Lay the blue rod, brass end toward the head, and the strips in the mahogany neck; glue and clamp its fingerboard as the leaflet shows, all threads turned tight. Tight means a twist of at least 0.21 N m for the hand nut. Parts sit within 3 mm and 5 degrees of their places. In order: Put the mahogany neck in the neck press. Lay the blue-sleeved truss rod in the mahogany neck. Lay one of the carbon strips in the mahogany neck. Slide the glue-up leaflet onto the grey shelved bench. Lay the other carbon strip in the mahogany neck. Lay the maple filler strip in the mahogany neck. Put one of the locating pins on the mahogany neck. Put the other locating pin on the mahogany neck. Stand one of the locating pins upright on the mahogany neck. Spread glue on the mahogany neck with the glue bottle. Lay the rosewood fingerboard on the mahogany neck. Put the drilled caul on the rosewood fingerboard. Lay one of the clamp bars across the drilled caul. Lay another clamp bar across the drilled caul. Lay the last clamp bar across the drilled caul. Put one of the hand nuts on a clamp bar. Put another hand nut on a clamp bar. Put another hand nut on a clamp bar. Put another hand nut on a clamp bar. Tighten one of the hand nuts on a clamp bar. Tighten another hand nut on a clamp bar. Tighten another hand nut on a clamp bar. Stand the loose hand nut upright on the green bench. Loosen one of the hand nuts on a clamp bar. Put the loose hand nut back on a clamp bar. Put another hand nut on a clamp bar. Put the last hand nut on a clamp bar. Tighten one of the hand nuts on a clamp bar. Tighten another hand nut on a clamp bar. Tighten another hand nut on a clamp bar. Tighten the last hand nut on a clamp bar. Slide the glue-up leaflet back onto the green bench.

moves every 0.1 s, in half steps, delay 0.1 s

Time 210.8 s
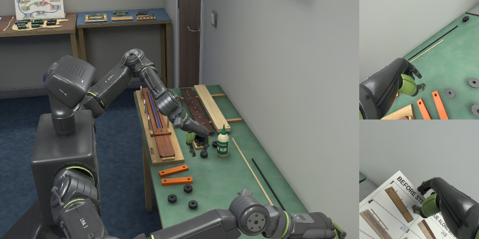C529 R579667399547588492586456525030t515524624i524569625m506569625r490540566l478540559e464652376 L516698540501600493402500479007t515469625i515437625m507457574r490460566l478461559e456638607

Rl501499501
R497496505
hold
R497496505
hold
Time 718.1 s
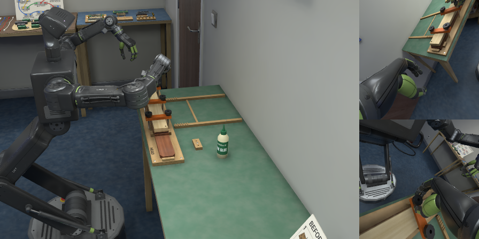C529 R456705669500600499428501569024t510527624i524566625m507566624r490540562l479540555e456662583 L425693774500600500408500540037t515479624i523427625m506427625r490460566l478461560e338677781

R498496496503596499500
R498496496503588499500t509514497r500501497l500501498e474438462
R498496496503580499500
R498496496501576498500
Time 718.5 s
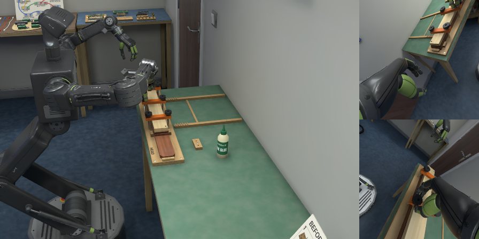C529 R457705669500600499492501600024t512527624i524566625m506566624r490540559l479540553e451652570 L425693774500600500408500540037t515479624i523427625m506427625r490460566l478461560e337676781

R498496496501574498500t509514497r499501499l500501499
R496498495501574498500e493466519
R497498498501576498500
R497496498501580498500t507513497i498490498r500501499l500501499
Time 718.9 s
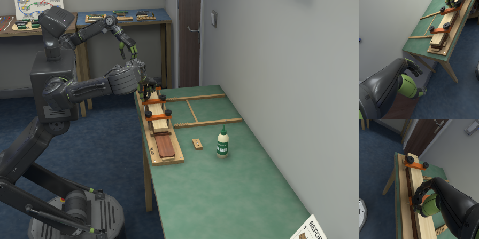C529 R457705669500600499546501589024t514528624i524567625m506566624r490541557l478541552e448641571 L425693774500600500408500540037t515479624i523427625m506427625r490460566l478461560e338676781

R497496498500590500500
R497498501500602500500
R497498501501612498500e501466614
R498496499499618497500
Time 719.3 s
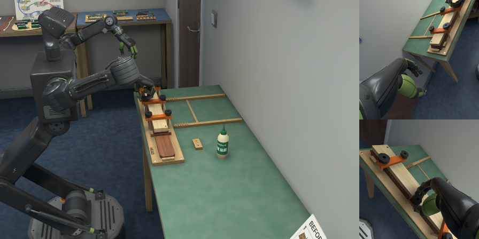C529 R457705668499600499591501542023t514527624i524567626m506565624r490542556l478542551e449636584 L425693773500600500408500540037t515479624i523427625m506427625r490460566l478461560e338677781

R498498499499620497500t508514496i498491497m500496499r500501499e492482618
R500498500499620497500
R501498498499620497500e488506594
R501498498501618498500t508512497i498493498m500497499
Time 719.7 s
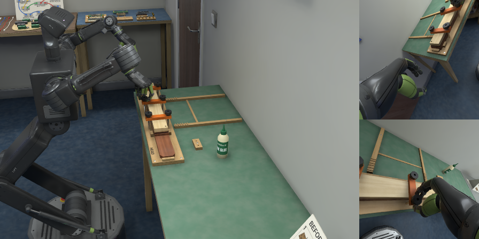C529 R456705668500600499591500458024t514527624i524566625m506564624r490543556l478542551e448632607 L425693774500600500408500540037t515479624i523427625m506427625r490460566l478461560e338676781

R501496498499602497500t503505499i499497499m500499499e504536554
R501498498498580499500t500499500i500501500m500501500e515552533
R502498497500568500500t499497500i500502500m500503500e505528527
R501498498500558500500t501496500i500505500m500505500e470464536
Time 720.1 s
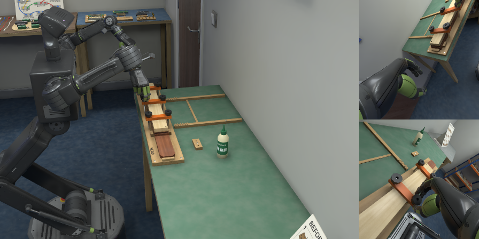C529 R456705669500600499539499408025t513526624i524567625m506565624r490543556l478542551e449640619 L425693774500600500408500540037t515479624i523427625m506427625r490460566l478461560e338676781

R501496498499536497500t502495500i500506500m500506501r500499504l500498503e464448531
R499494497499514497500t502496500i500503500m500505501l500499503
R498498496t501498500i500501500r500498507l500499503
Rt501500500r500499504l501498504
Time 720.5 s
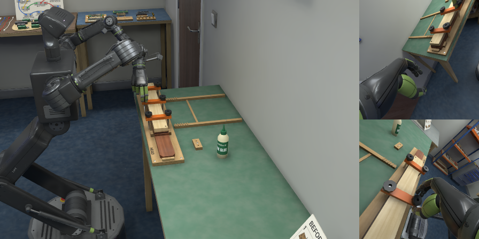C529 R456705669500600499512499401037t514520624i524573625m506571625r490542559l478541553e444634624 L425693774500600500408500540037t515479624i523427625m506427625r490460566l478461560e338677781

Rm500501500r500500504
Rr500500502l501499503
Rt500501500r500500502
R499498497500464500500r500500502l500500502e514516485
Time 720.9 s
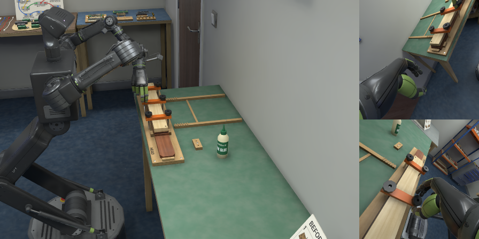C529 R456705669500600499512499401038t515520624i524573625m506573625r490541564l479539557e444634624 L425693774500600500408500540037t515479624i523427625m506427625r490460566l478461560e338676781

R499498497500418500500r500500502e526526462
R499498497502390501500l500500502
R499498497503382499500e506482442
R499498497501382498500
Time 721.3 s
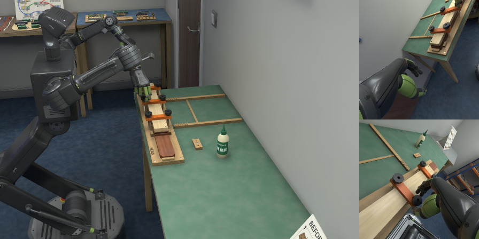C529 R456705669500600499559499419037t515521624i524573625m506573625r490541566l478539559e448637616 L425693774500600500408500540037t515479624i523427625m506427625r490460566l478461560e338676781

R498498499498384499500
R498498499500382500500e509500404
R499498497500382500500
R499498497500386500500
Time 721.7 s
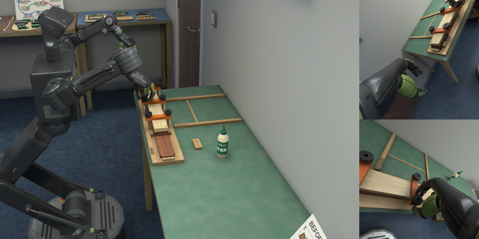C529 R456705669500600499600500494037t515521624i524573625m506573625r490541566l479539560e450634599 L425693774500600500408500540037t515479624i523427625m506427625r490460566l478461560e338676781

R499500497502392501500e497534396
R499498497502400501500
R499498497502410501500
R500498500502418501500
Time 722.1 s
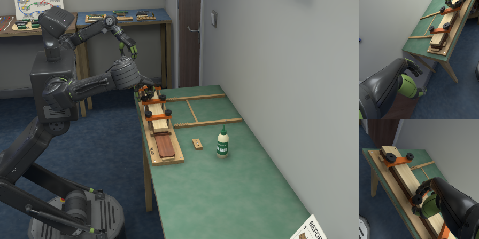C529 R456705669500600498573501569037t515521624i524573625m506573625r490541566l479539560e450640577 L425693773500600500408500540037t515479624i523427625m506427625r490460566l478461560e338677781

R501500498502422501500
R501498498502424501500
R501498498502424501500
R501498498500422500500
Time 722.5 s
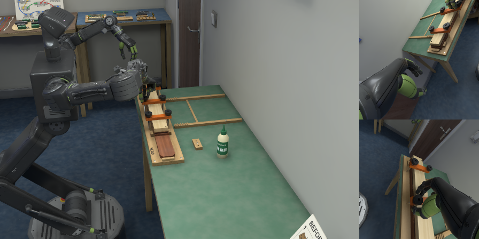C529 R456705669500600499521501598037t515521624i524573625m506573625r490541566l479539560e450648569 L425693774500600500408500540037t515479624i523427625m506427625r490460566l478461560e338677781

R501500498500416500500
R498500499500410500500
R498500499500400500500
R498498499500388500500
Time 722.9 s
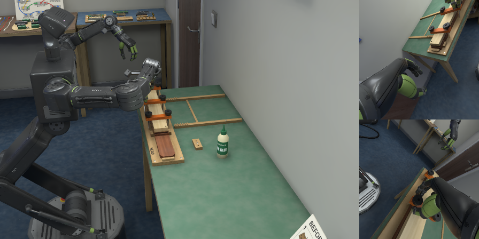C529 R456705669500600499460501592037t515521624i524573625m506573625r490541566l479539560e454660574 L425693774500600500408500540037t515479624i523427625m506427625r490460566l478461560e338677781

R497498498500382500500e520518607
R497498498500380500500t500504500i500497500m500497500
R499498497499382497500t500505500i500495500m500495500e503494615
R498500496499386497500t500505500e495484606
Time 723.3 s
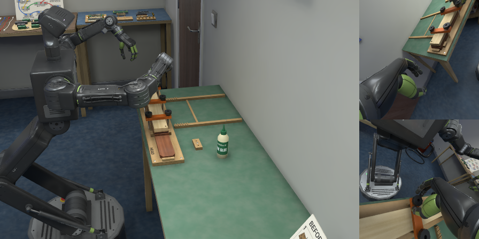C529 R456704669499600500405499530036t515522624i524572625m506572625r490541566l479539560e458665595 L426693774500600500408500540037t515479624i523427625m506427625r490460566l478461560e337676781

R498498496498420499500t500499500i500495500m500495500
R497498498497470498500i500495500m500495500
R499500497498532496500t500505499i500499500m500499500r500500499l500500499e501492477
R500498496499586497500t500511498i499499499m500499499r500500497l500500498
